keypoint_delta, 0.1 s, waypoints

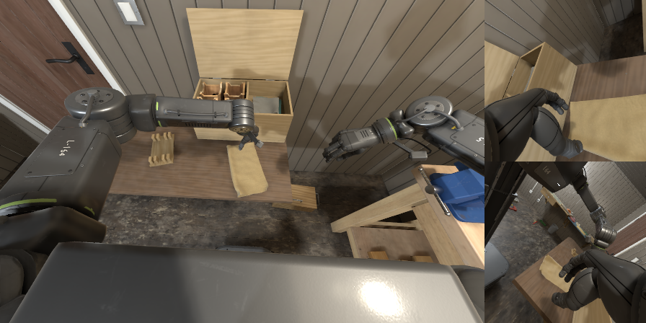R 273 402 267, -21 98 6, -98 -20 -8, 26, tips 13 20 105, 20 58 106, 5 58 105, -8 34 55, -18 33 50. L 14 480 387, -27 96 -3, -58 -19 -80, 54, tips 13 -6 104, 20 -72 105, 6 -72 105, -8 -33 55, -18 -32 50. Base. Head 3 57. Camera 611, 0 84 54, 100 0 0

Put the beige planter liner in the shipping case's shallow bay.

R504497500495499499504501500t500500500i500500500m500501500r500501499l501500500 L492502496523507485508501506t500501500i500500500m500500500r500500499l501500499 B500499500 E500499
